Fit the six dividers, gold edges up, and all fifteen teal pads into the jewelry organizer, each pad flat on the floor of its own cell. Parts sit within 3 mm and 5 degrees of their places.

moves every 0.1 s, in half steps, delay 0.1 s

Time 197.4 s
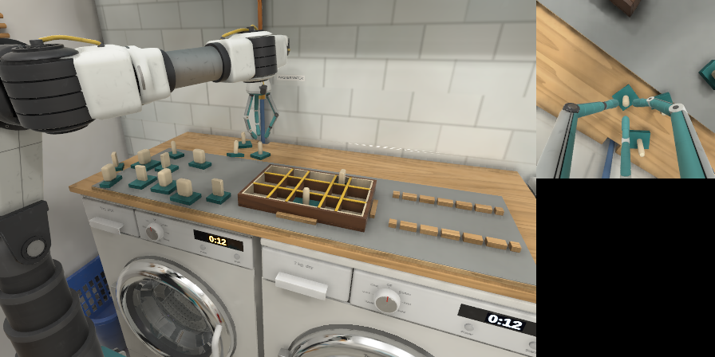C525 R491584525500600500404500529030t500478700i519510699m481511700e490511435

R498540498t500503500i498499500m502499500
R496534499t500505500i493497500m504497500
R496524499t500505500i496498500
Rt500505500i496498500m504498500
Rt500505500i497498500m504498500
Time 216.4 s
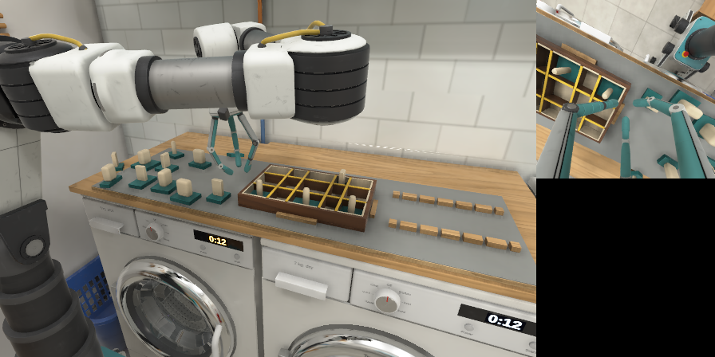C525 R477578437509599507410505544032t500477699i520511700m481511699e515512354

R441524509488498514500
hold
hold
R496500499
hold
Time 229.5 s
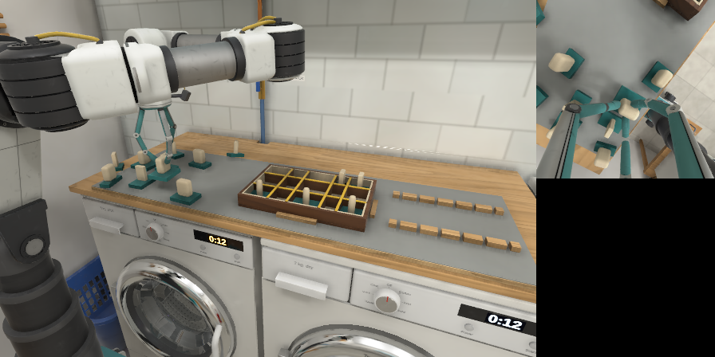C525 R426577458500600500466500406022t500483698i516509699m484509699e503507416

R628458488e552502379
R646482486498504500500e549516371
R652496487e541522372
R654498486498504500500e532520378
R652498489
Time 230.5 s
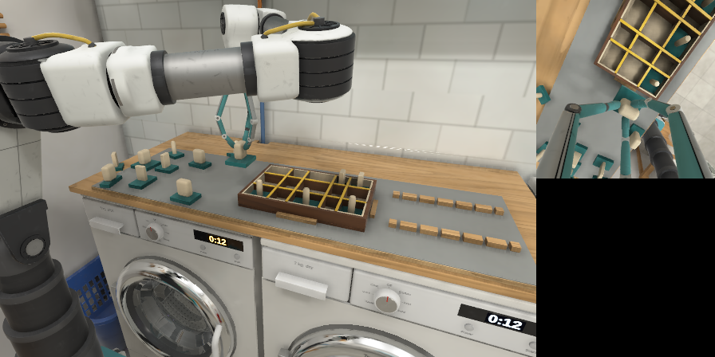C525 R484569453498600498463497407022t500483698i516509699m484509699e516509373

R576554492i483492493m517493494
R536548497
R510530498
hold
hold
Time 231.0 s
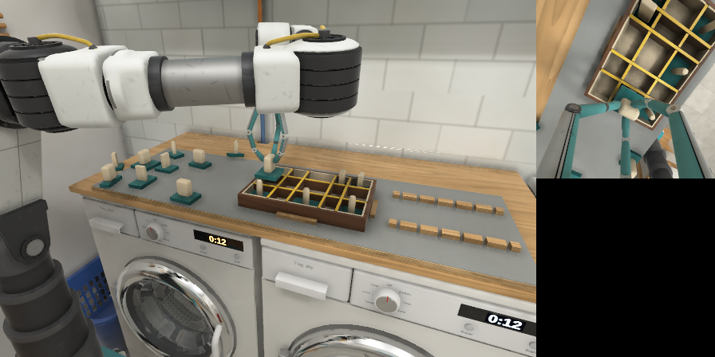C525 R500578452498600497462497408022t500483698i515509699m484510699e516513366

hold
R498498498
R498502500500502500500
R498504502
R498508502
R496508503
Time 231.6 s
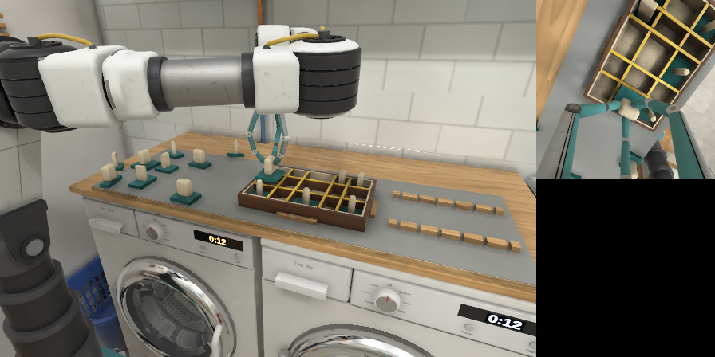C525 R500579452498600497461497408022t500483698i515509699m484510699e516513366

R496508501t500509498i483493494
R496508499
R498508498
R498510498
R498512498e500498498
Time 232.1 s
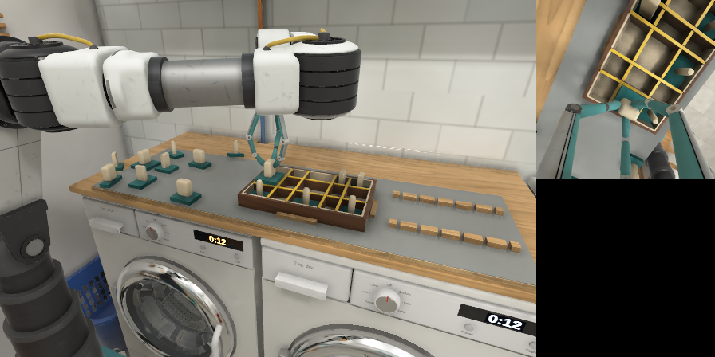C525 R500581452498600497461497408022t500483699i515509699m484510699e516514367

R498512498
R496512499
R496510499
R496512499
R498512500
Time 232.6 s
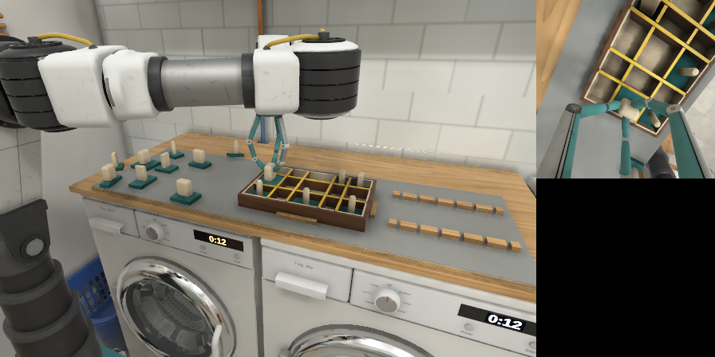C525 R500584452498600497461497408022t500483699i515509699m484510699e516514366

R498512500
R498512500
R496512499
R496512499
hold
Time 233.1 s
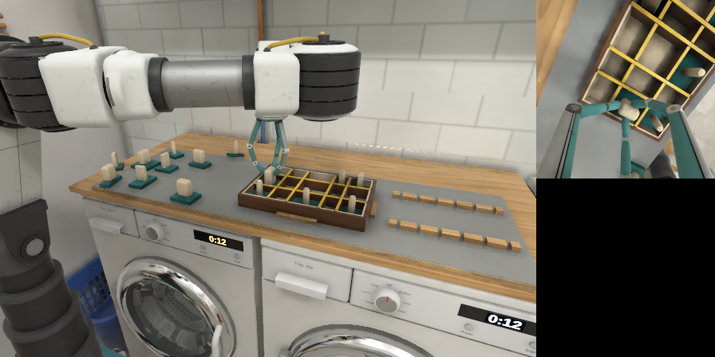C525 R500588452498600497461497408022t500483699i515509699m484510699e516514367

R498502498
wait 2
R498498500
hold
Ri482493494m518493494
hold
R498498498t500505499i489496497m511496497
Rt500501500i498499500m502499500
Rt500499500i501500500m499500500
Rt500498500i501500500m499500500
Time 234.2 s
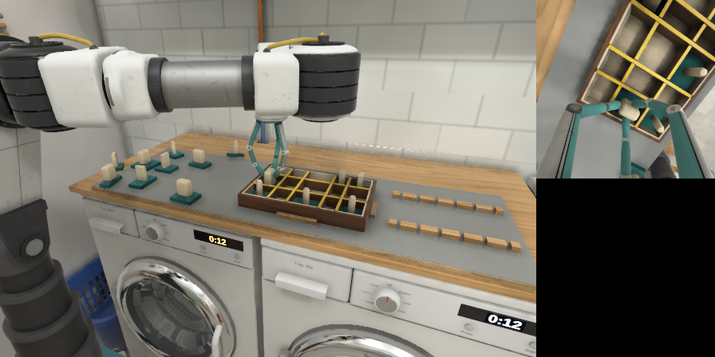C525 R500588452498600498461497408025t500483699i517510700m482511700e516515367

Rt500498500i501501500m499501500
Rt500497500i502501500m498501500
Rt500494500i505503499m495503499
Rt500494500
Ri503502500m498501500
hold
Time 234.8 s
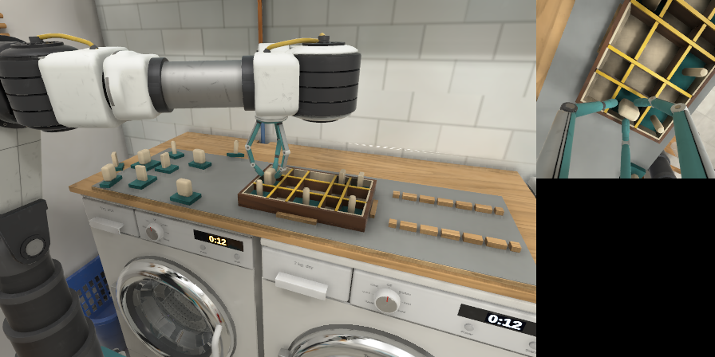C525 R500589452498600497461497408038t500475699i522513699m477513699e516515366

R496488501t500499501
R496470501
R492452513500504500500t500504500i497498500m504498500
R476446544498508500500t500504499i496497499m505497499
R460452583498514500500t500502500i500499500m501500500
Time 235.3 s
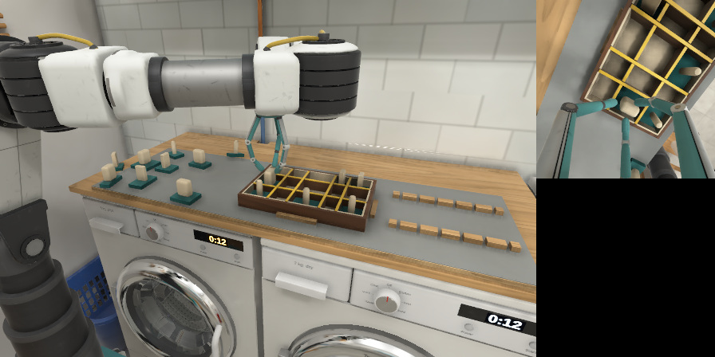C525 R500584453498600498460497408034t500476700i521512699m480512699e516514367

R447470617498520498500t500501500i498499500m502499500
R440484635498526498500t500506498i493496498m507496498
R436494639498530498500t500501500i499500500m500499500
R434496640498532498500m498501501e456490648
R437496641498534498500
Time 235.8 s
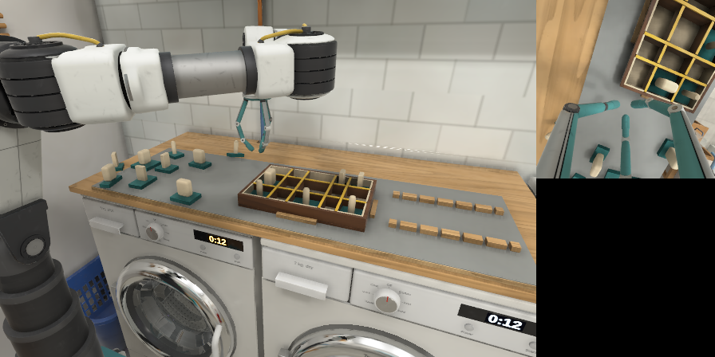C525 R489579478498600495446495416026t500480699i517510698m483509699e513512392

R437496641498534498500
R436496639498534498500
R436498639500532500500
R436498637500528500500
R442504624500522500500
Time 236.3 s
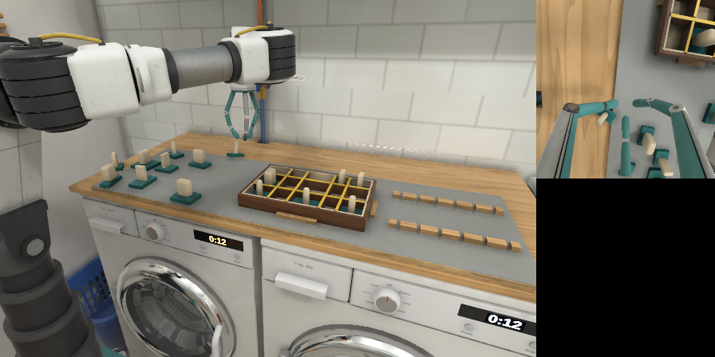C525 R477579508497600493427493432030t500479699i519511699m481511700e499510423

R455516592500516498500
R472524557502510498500
R488520526
hold
hold
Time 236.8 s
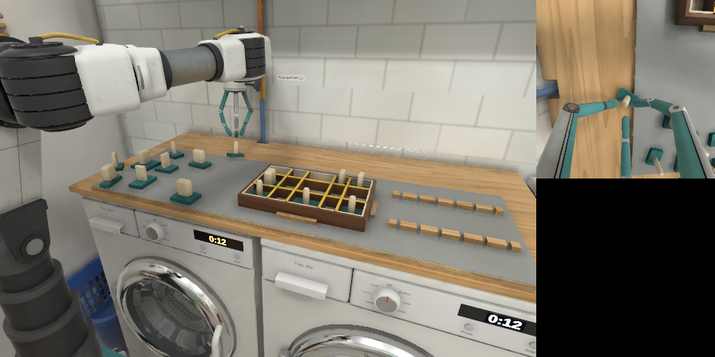C525 R470583524496600493421493439030t500479699i519511699m481511700e484512440

hold
hold
R495508497
R495520495
R495534495
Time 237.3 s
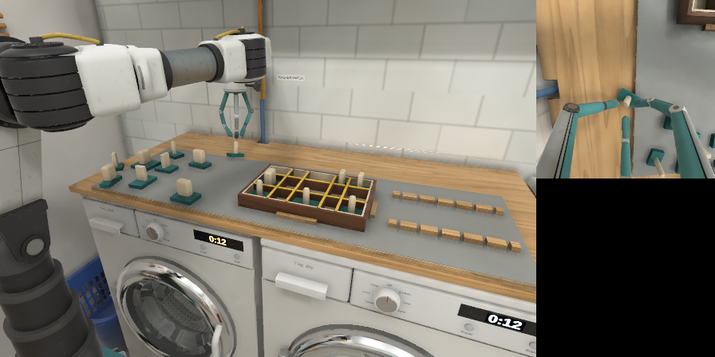C525 R470584524496600493421493439030t500479699i519511699m481511700e484512440

R495538495t500503500i498499500m503498500
R495534497t500505500i494496500m505497500
R495524497t500505500i497498500
Rt500505500i497498500m505497500
Rt500504500i496498500
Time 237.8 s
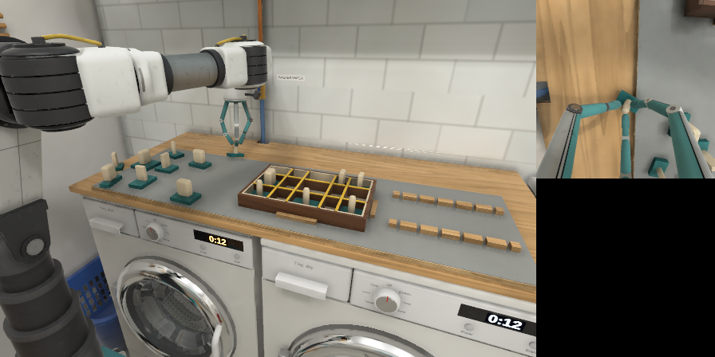C525 R469591524496600493421493439020t500484699i515508699m486508700e485516440

hold
Rt500503499i498499499m504498498
Rt500507497i494496497m509495496
Rt500511496i488493495m514492494
Rm513492495
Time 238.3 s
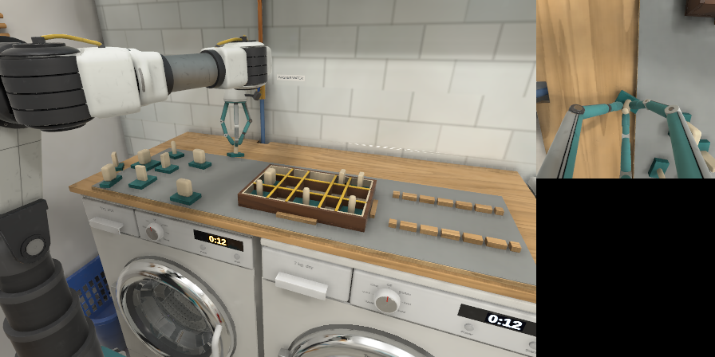C525 R469591524496600493421493439012t500488698i512507699m490506699e485516440

Ri487493495
R498488498m513492495
R498468498i487492495
R498438498t500510497m514492495
R496408499i486492495
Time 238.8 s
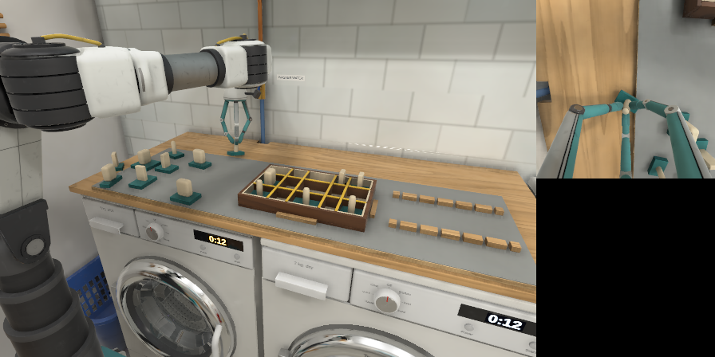C525 R469589524496600493421493439011t500489698i511506698m490506699e485515440

R505394481502498500500
R522394456504496497500
R545418422504492497500
R563452393504490497500
R574480375504486499500
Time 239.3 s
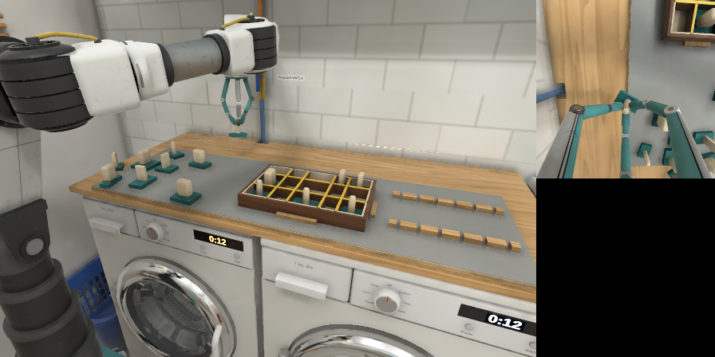C525 R474569516498600496423496437011t500489698i511507699m490506699e490506434

R577494367506484499500
R578496365508482499500e582504352
R576496365508482497500
R576496365508482497500
R576498365508480499500
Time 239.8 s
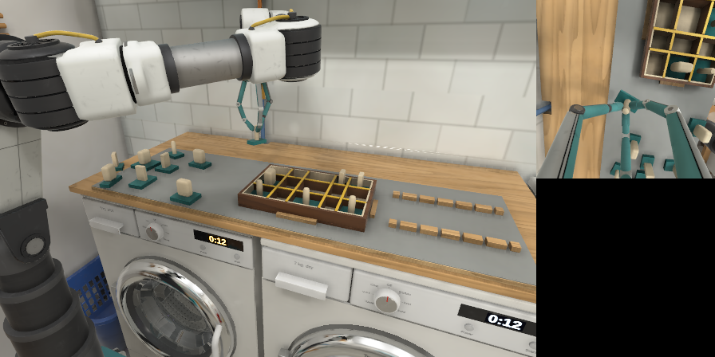C525 R491568489500600501431501428011t500489698i511507699m490506699e509506404

R576498365508480499500
R578498365508478499500
R578498365508480499500
R578496365508480499500
R578496365508480499500
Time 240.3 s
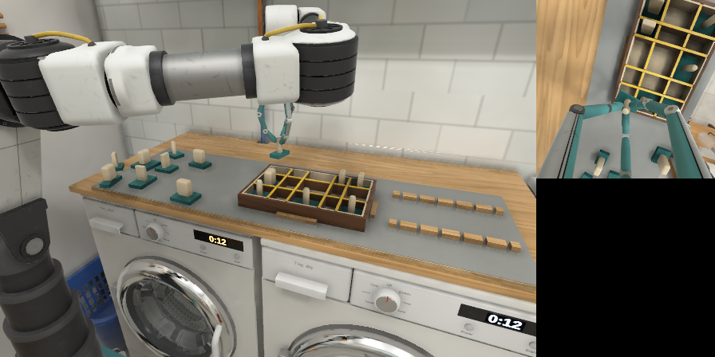C525 R508569461500600508442507419011t500489698i511507699m490506699e516510371

R578498365508480499500
R578498365508482501500
R579498367506482501500
R575508369506484501500e461520377
R574524375506486499500e459520389
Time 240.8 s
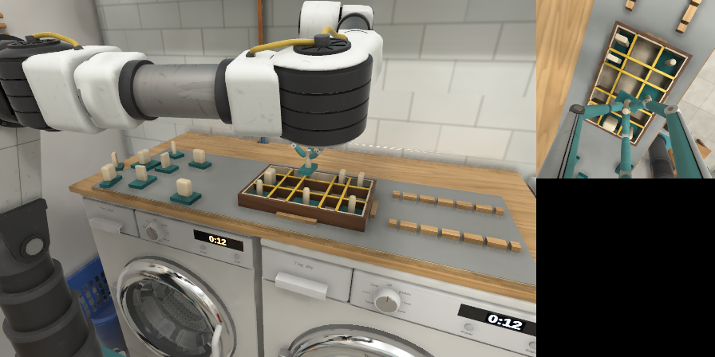C525 R525569433498599514454512412011t500489698i511507699m490506699e512514339

R559540396504490499500e462520409
R540550431502492500500e472514438
R519546465i485493494
R506530487
hold
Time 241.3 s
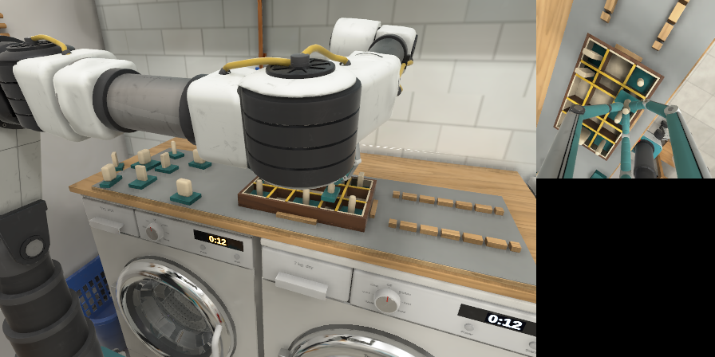C525 R535577416497599517460514410011t500489698i511507699m490506699e505517322

hold
R496498499502500500500
hold
hold
R496496501
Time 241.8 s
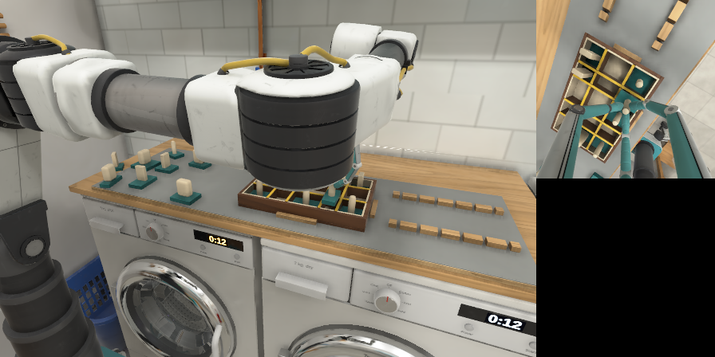C525 R536578416497598517460515410011t500489698i511507699m490506699e504517321

R497498505494496501500
R495502509488492502500
R497506507488492502500
R497508505t500509497i486491494m515492494
R498508498
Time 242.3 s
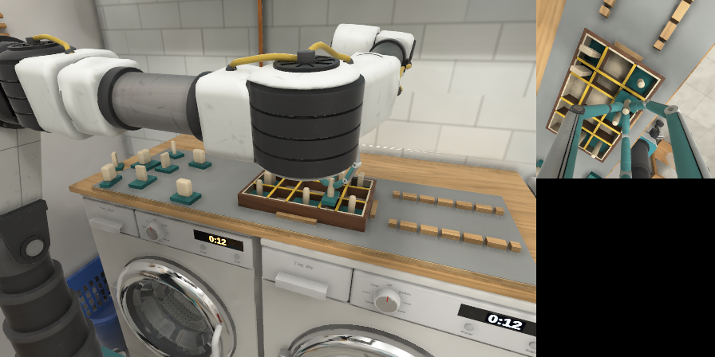C525 R535579417495599512463509408011t500489698i511507699m490506699e506517325

R498508498
R498508498
R498510500
R496510499
R498512498
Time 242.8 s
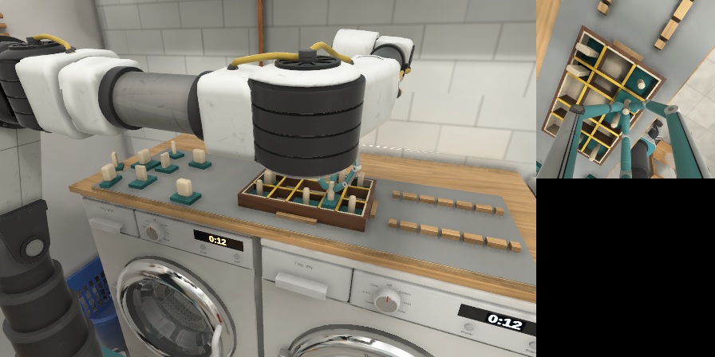C525 R535582417495599511463509407010t500489698i511507698m490506699e506516325

R498496500
hold
hold
hold
hold
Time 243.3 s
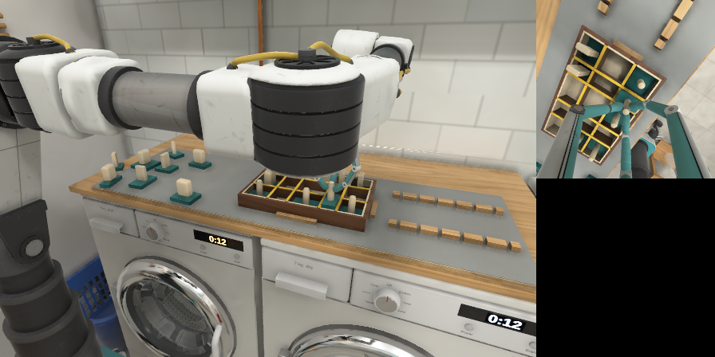C525 R535582417495599511463509407011t500489698i511507699m490506699e506516325

R498498498
R498496498
R498490498496502503500
R500484498495502505500
R498484500
R498488500
hold
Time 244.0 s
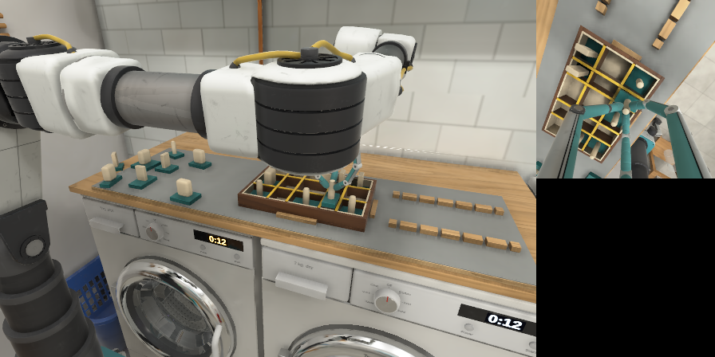C525 R536580417493599509462506408011t500489698i511507699m490506699e507516327

hold
hold
hold
R496498499500502500500
R496500499500502498500
hold
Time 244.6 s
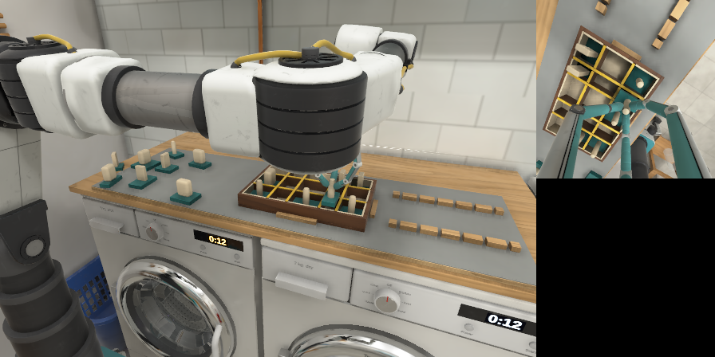C525 R535580417493599509462506408011t500489698i511507699m490506699e507516327

R496500499t500508498i485492494m516492494
R496502499
R496506499
R498510498
R498510498i486493494m514493494
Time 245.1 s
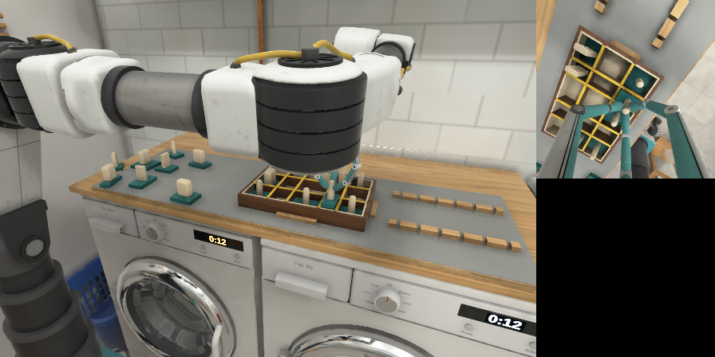C525 R535581417494599509462506408011t500489699i511507699m491506699e507516327

R498510498
R496512499t501507498i487494495m513494495
R496514499
R497496496t501510497i486495495
hold
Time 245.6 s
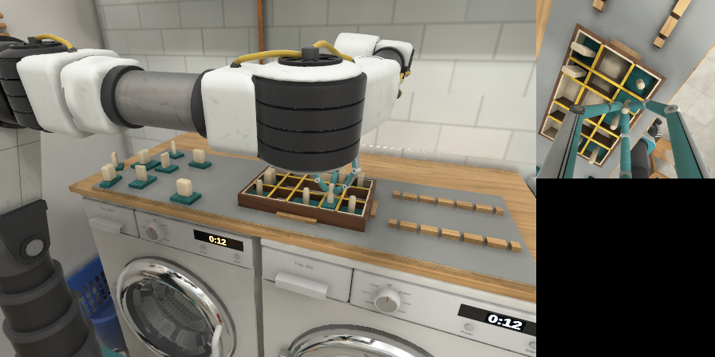C525 R535584417494599509462506408011t500488699i511506698m490505699e507516327

Ri486493494m514494494
hold
hold
R496496501
R496496499502500500500t501508497i487494495m514494495
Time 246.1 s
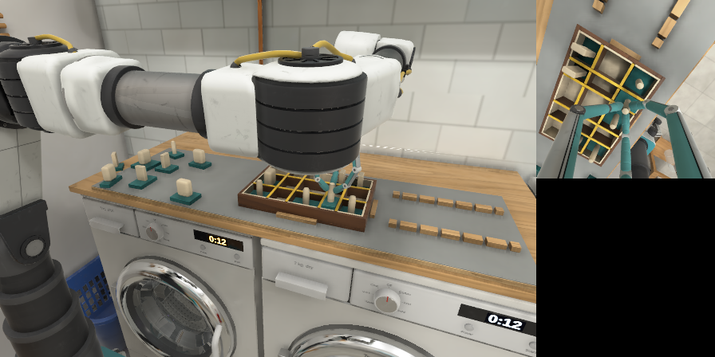C525 R535582417494599509461506408011t500488699i511507698m490506699e507516327

R494500499504500499500
R493504497508498499500t501507497i488494495m512494495
R495508497t501507498i487493495m513493495
R495510497t501508497i486493494m514493494
R496510499t501509497i485492494m515493494
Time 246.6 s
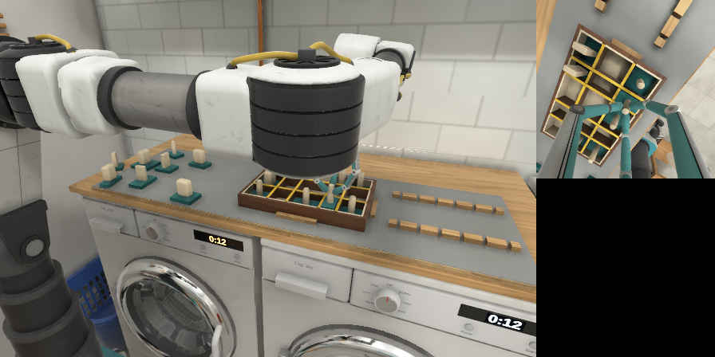C525 R535583417494599512462509408011t500488699i511507698m490506699e506516325

R496512501t501509497
R498510500t501509497
R498510498
R498510498
R496510499
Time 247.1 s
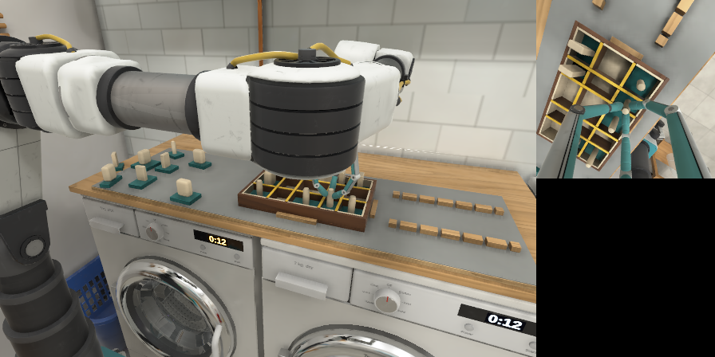C525 R535586417494599512462509408011t500489699i511507698m490506699e506516324

R496508501
R496508501
hold
hold
hold
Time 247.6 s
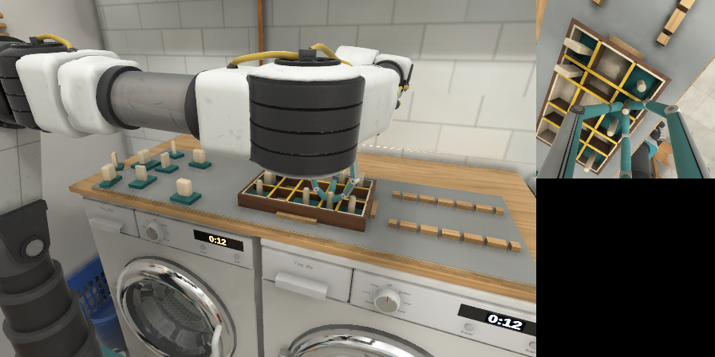C525 R535588417494599513462510408011t500489699i511507698m490506699e506516324

Rt501506498i490494496m511495496
Rt500502499i497498499m503498499
Rt500499500i501500500m499500500
Rt500499500i501501500m499501500
Rt500498500i501501500m499501500
Rt500498500i502501500m498501500
R498498498t500495500i504502500m495503500
hold
Rt500497501i502501501
Rt500498501
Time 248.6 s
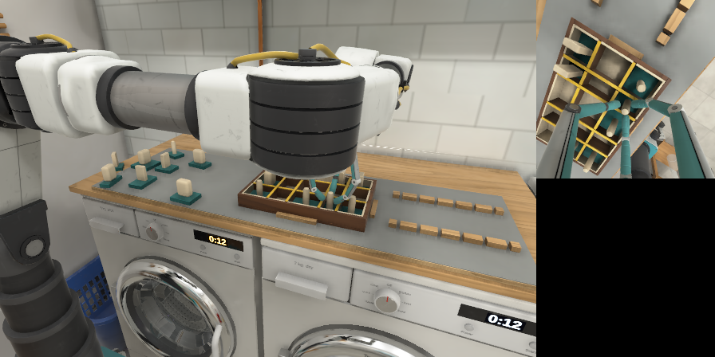C525 R535589417494599512462509408025t500481699i517510699m484510699e506516324

R496492499m499500500
R496470499
R487446506t500497500i503502500m497502500
R455434525
R418438549498500498500
R385458570
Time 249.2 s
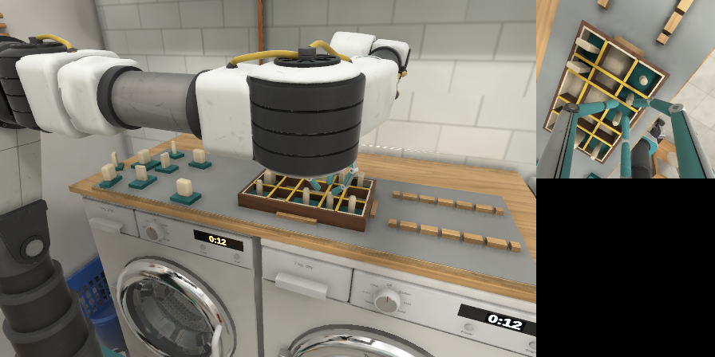C525 R532581419494599513462510408032t500478700i519511699m481511699e506516325

R369478581496502499500
R359492586496502499500
R356496587496502499500
R356498587496500499500
R356498587496500499500e528492619
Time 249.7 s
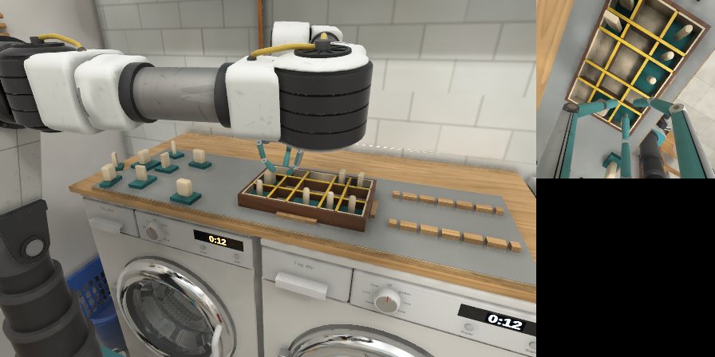C525 R504577436496599509461507408032t500477700i520511699m480511699e512515339

R356496587496500499500e522484632
R356496587496500499500
R356496587496502499500
R355498585496502499500
R356498587496502499500
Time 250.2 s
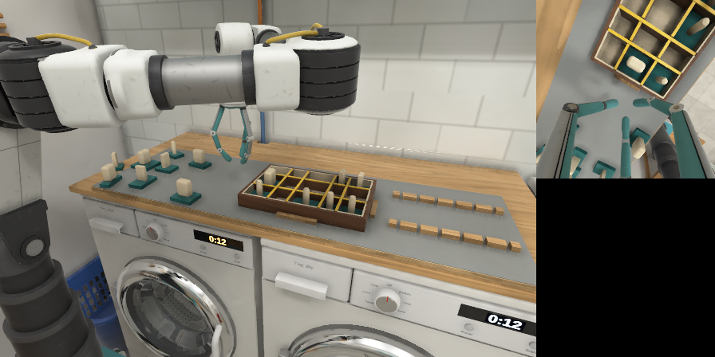C525 R475577454498600506461505408032t500477700i520511699m480511699e516512368

R356498587496500499500e469490665
R356498587496500499500e455488665
R355498585496500499500e441484659
R355496585
R355496585498502500500
